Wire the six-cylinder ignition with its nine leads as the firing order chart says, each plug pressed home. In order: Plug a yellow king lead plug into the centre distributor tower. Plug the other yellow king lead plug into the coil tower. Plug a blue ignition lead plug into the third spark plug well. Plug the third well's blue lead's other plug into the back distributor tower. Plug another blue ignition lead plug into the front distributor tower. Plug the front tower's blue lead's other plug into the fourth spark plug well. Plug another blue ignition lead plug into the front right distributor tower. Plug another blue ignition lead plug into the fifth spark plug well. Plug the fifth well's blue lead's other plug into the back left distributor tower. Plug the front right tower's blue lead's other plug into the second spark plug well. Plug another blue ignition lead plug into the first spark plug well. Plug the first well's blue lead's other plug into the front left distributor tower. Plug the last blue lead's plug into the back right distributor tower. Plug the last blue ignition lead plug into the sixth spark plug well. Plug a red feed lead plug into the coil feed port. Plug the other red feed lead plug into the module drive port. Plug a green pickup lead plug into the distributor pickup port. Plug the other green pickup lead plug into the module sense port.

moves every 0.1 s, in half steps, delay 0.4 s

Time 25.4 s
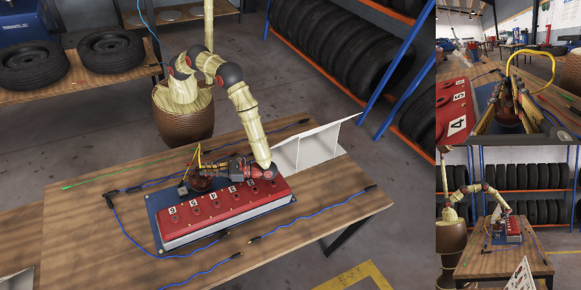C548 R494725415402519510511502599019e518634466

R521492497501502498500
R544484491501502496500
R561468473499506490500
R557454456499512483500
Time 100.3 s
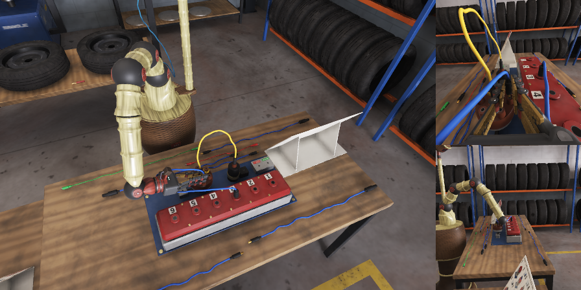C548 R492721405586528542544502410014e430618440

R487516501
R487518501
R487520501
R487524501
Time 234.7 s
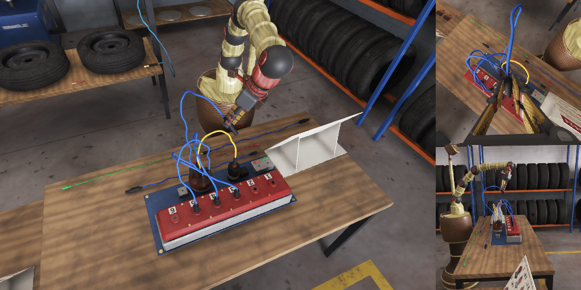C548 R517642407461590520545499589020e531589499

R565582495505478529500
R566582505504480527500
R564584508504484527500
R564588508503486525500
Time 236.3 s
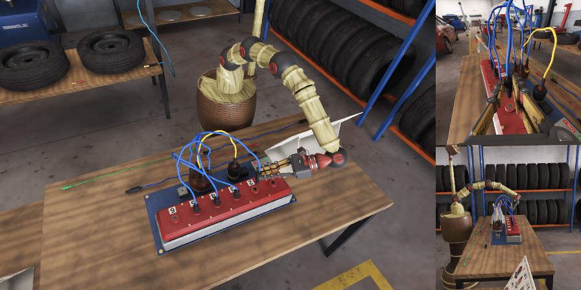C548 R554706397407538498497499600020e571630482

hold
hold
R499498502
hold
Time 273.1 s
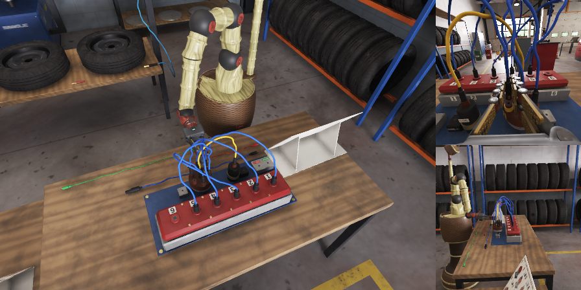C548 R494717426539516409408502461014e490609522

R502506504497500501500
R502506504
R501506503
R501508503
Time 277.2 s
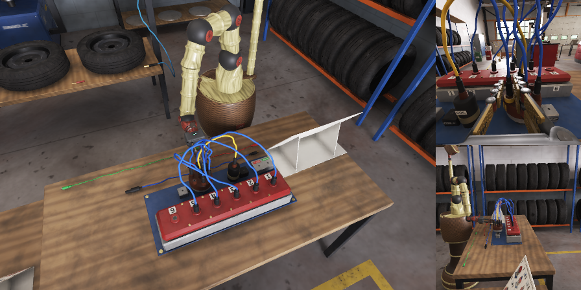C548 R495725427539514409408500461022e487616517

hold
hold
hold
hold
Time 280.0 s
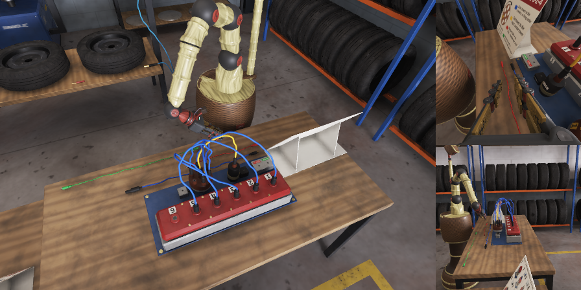C548 R511722470573566517523500403029e494597519

R522498514483436515500
R524498511481436514500
R525500509480438513500
R527500510479438510500
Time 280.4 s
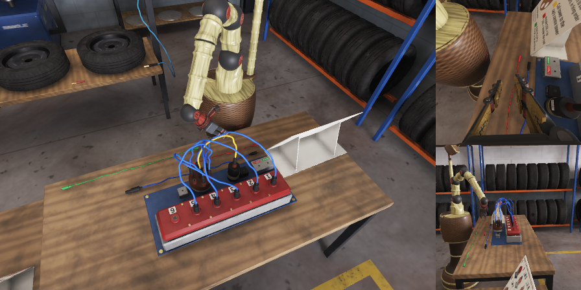C548 R515722473548579539563500423029e505594517

R528500509480436506500
R529502507479436503500
R530502505478436500500
R533504505479436499500
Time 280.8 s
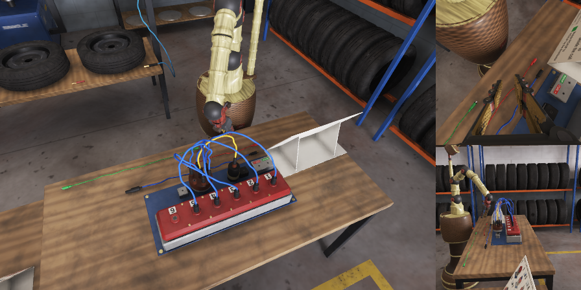C548 R520723475519588543591500459029e516590521

R537504502481436497500
R538506501483436494500
R538506501484436492500
R536510500485436490500
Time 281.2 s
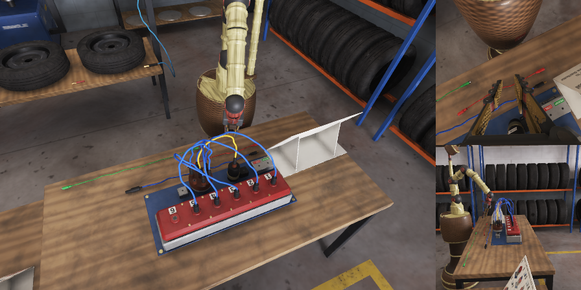C548 R526724476498594534600500504029e524586529

R537510498486436489500
R535512497487436487500
R535512497488436485500
R534514496489438483500
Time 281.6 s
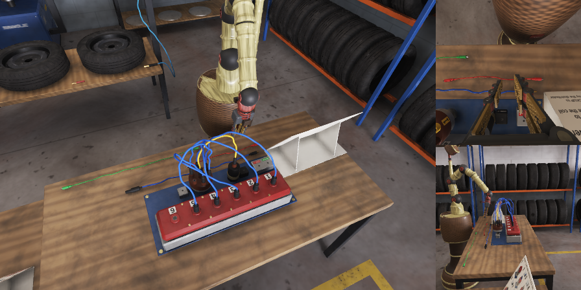C548 R533726476490598518588500548029e528584537

R533516497492438483500
R529518495494440484500
R528518494495442485500
R526520493498446484500
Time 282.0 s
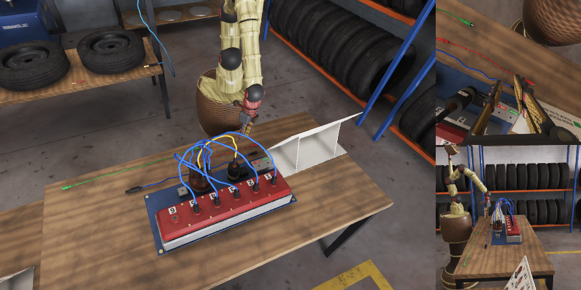C548 R541729475493600505557500582029e529584542

R525524495498448484500
R523530494501448484500
R522536495503450485500
R520546494502454487500
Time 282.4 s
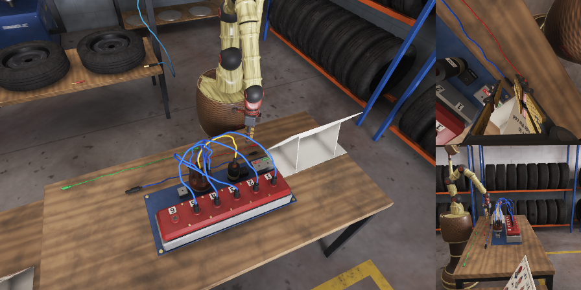C548 R548733474503600499517500599029e530585542

R516554498502462489500
R509550501502476494500
R503540502501490496500
R499522502
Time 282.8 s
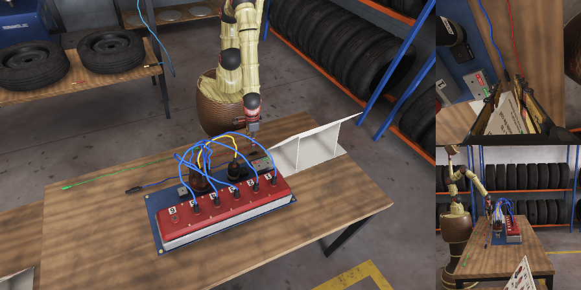C548 R553739472513599503480500598029e530589534

R499506502498500499500
hold
R499496502
hold
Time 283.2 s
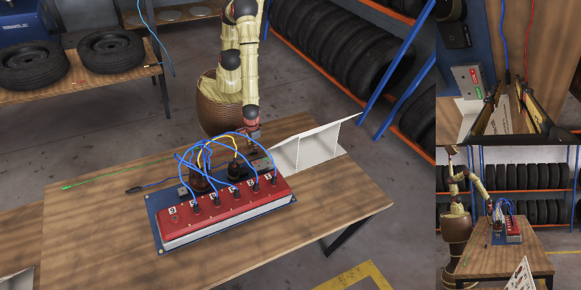C548 R556750472517598508462499592029e532596526

hold
hold
R498498499
hold
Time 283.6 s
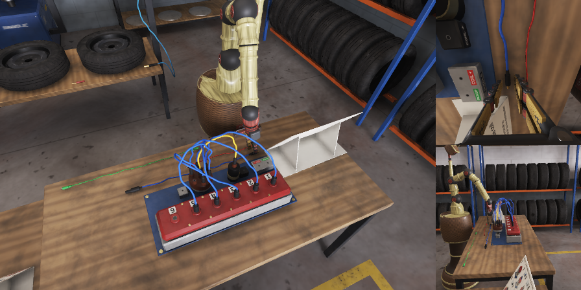C548 R556751472517598507462500592029e532597525

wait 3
R494500501
R491504499
R492506497
R492506497
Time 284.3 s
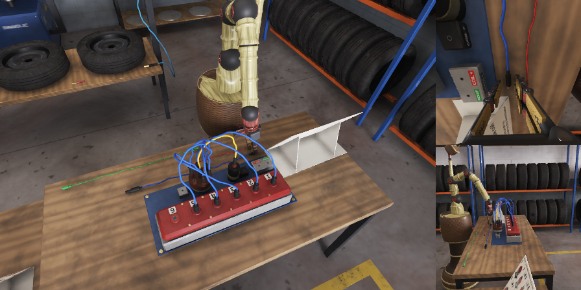C548 R556751472517598507462500592029e532597525

R491508499
R491508499
R494506498
R496504499
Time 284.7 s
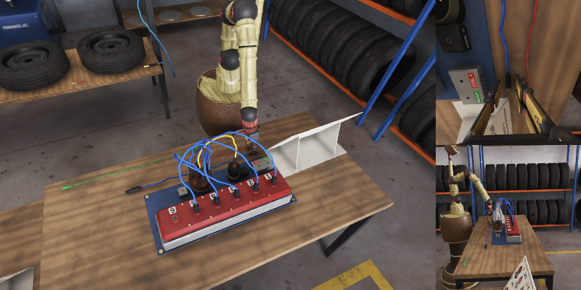C548 R555752471517598507462500592029e531597524

R501506503
R505508503
R508508503
R505506503
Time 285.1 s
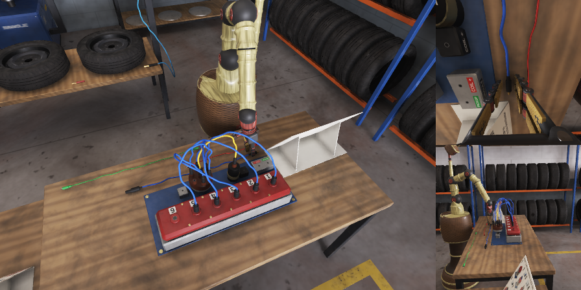C548 R553754470517598507462500592029e531599522

R505506503
R504506505
R507508504
R499498502
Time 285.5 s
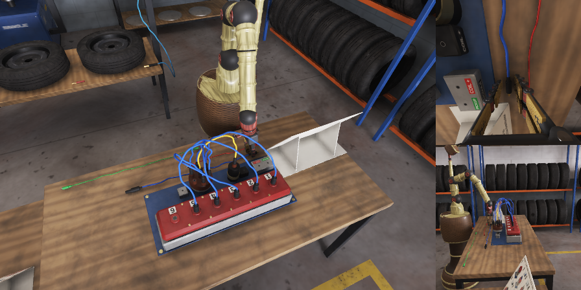C548 R554756471517598507462500592029e531600521

hold
hold
hold
hold
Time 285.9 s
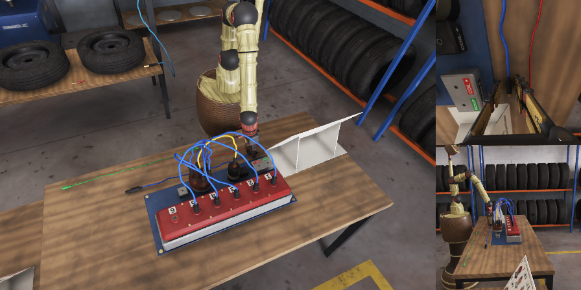C548 R555757471517598507462500592029e532601521

hold
hold
R499496502500500500470
hold
hold
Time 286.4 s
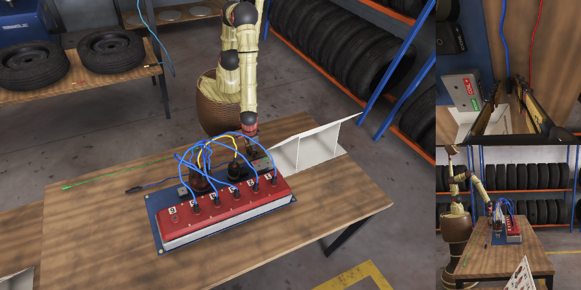C548 R555757471517598507461500592029e532601521

hold
hold
hold
hold
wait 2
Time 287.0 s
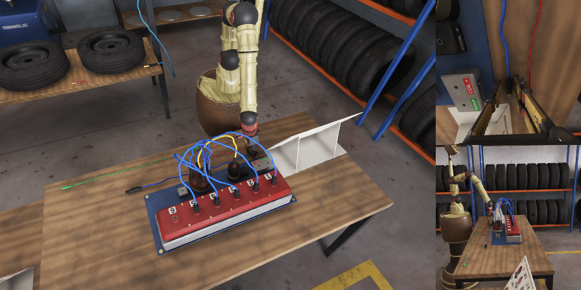C548 R555757471517598507461500592023e532601521

hold
hold
hold
R492474502499506502500
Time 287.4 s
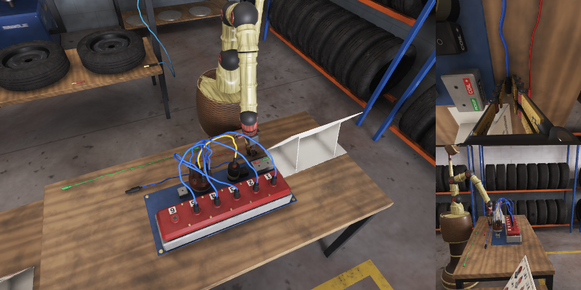C548 R555757471517598508461500592014e532601521

R482450502498512503500
R469434504496524509500
R461438508496534514500
R461446505496540517500
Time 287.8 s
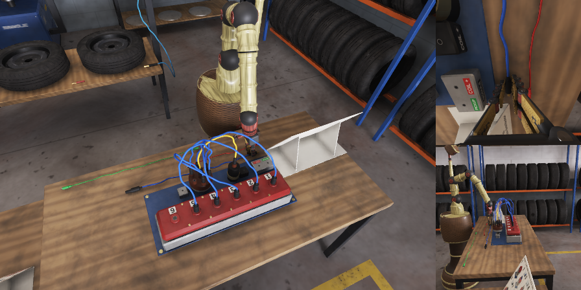C548 R554757471517598507462500592014e532601521

R462456507500542519500
R463464509501542520500
R462468511501544520500
R455468511503548521500
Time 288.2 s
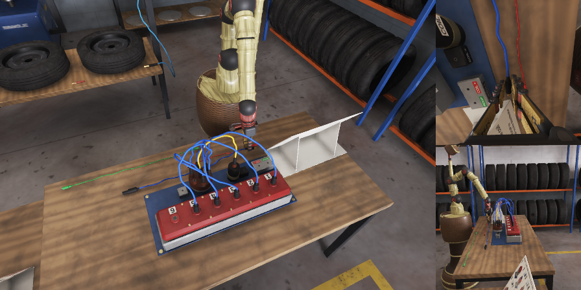C548 R548745472511599501480501598014e530592530

R447468508505552522500
R439468506506552520500
R435470505507554519500
R428470504508554517500
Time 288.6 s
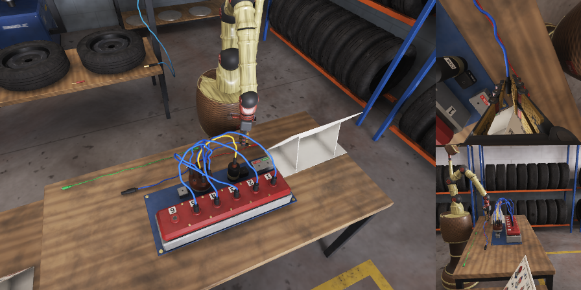C548 R541738473499600500511500599014e529587537

R422472502511554517500
R417472499512554515500
R413474498510554514500
R407476497511556512500
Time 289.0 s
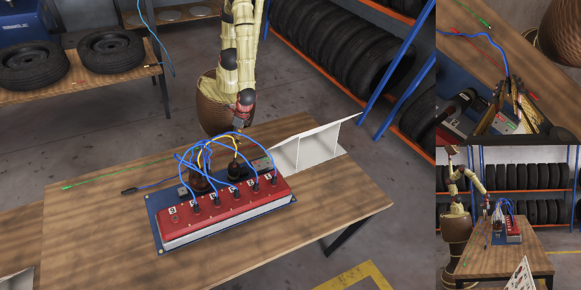C548 R528732475487599507546500589014e528585538

R405476496512556510500
R409478493513554509500
R414478489513554509500
R421482486516554508500
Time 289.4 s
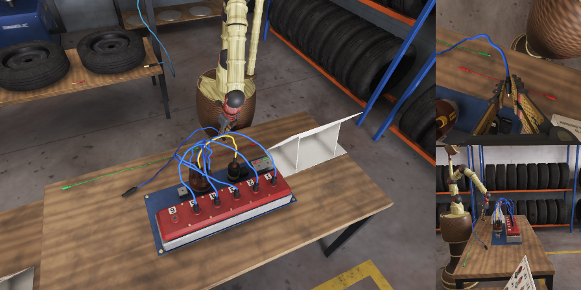C548 R512727474484597520576499565014e523585534

R427484484519554508500
R437488480521552504500
R443488477521552501500
R451490476522552500500
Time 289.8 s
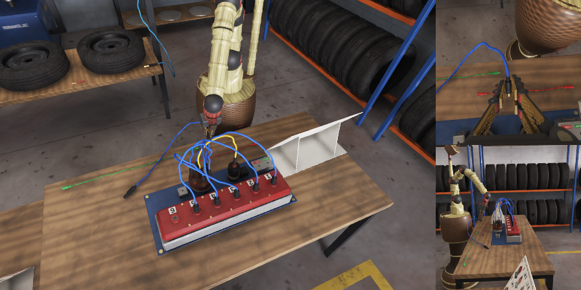C548 R493722472490593535595499531014e515587526

R457490474523550498500
R461492472522550495500
R465494470523550494500
R470494469523550491500
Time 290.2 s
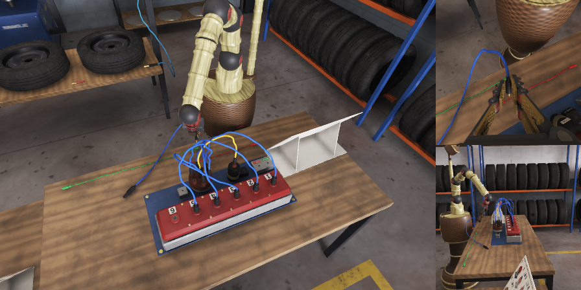C548 R480720467504587549600499493014e505593513

R474496466522550488500
R478496464521550485500
R481498464521550483500
R483498460519550481500
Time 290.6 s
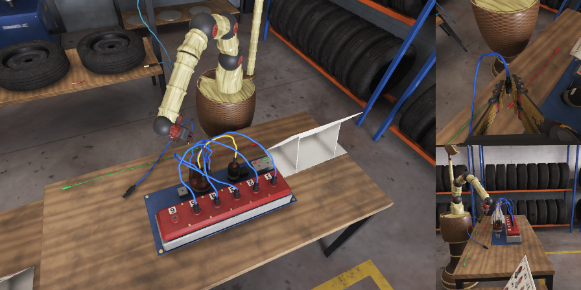C548 R472719461526577558591500459014e492604502

R486498460519550479500
R488498459515550477500
R490498457514550475500
R490496453512550474500
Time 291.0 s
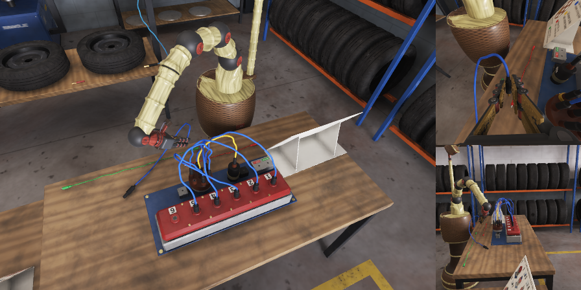C548 R468718452554564554571500430014e478617494

R491494451510550473500
R495494449507550471500
R498490444504552472500
R503486433502552471500
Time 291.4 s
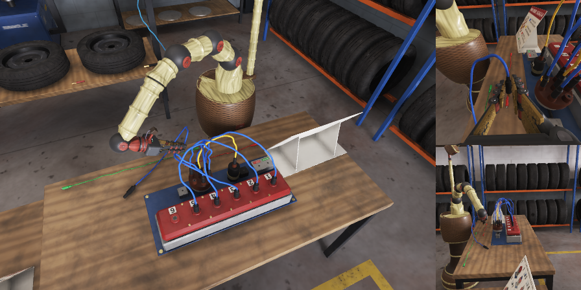C548 R465718443579549538543500410014e466630491

R511480424501548472500
R532474418500534481500
R552470417499520490500
R565486430498510496500
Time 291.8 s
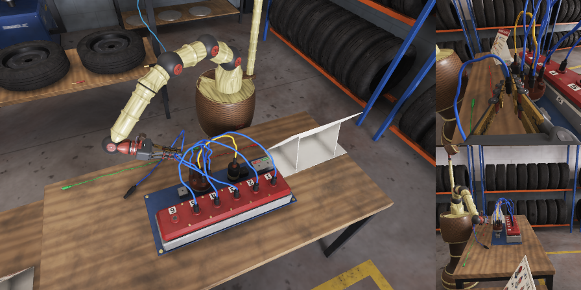C548 R463717431595530509510500400014e457639493

R564508449
R550522471
R535522487
R518514498500502500500
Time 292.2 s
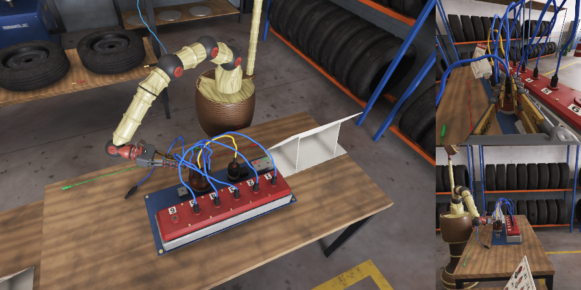C548 R470713414598519490490501401014e457641491

hold
hold
hold
hold
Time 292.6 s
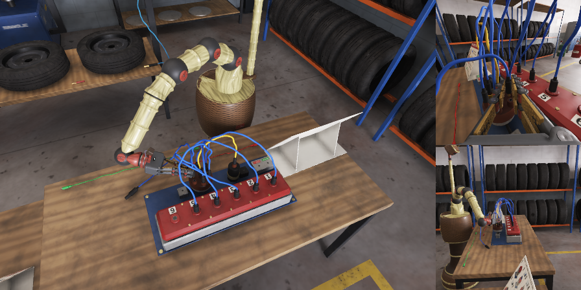C548 R479717408598518489488501401014e462643487

hold
R504496505
hold
hold
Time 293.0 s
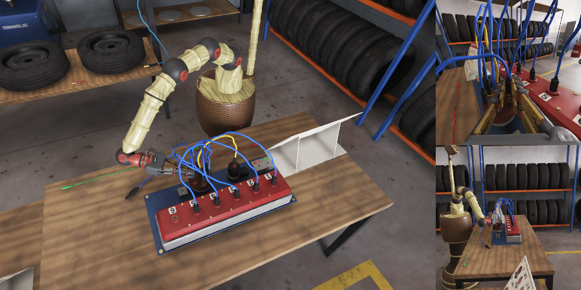C548 R479718408598519488488501401014e462643487

hold
hold
hold
hold
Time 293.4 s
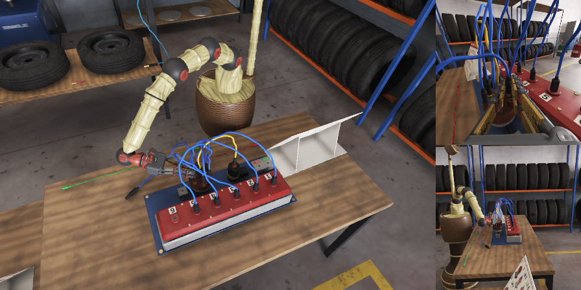C548 R480718409598519488488501401014e462643487

R502500501
R504504498501500503500
R504508498
R502508497501500503500
R501508498
R502506501499500502500
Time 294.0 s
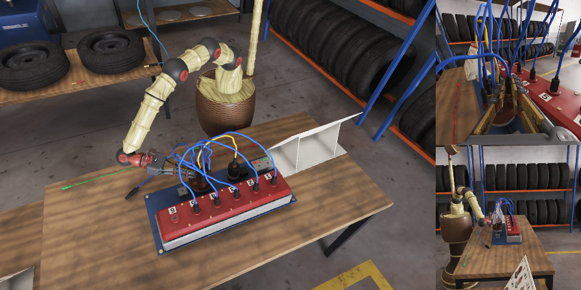C548 R480718408598519488488501401014e462643486

R503506502
R502506504
R501508503
R501512503
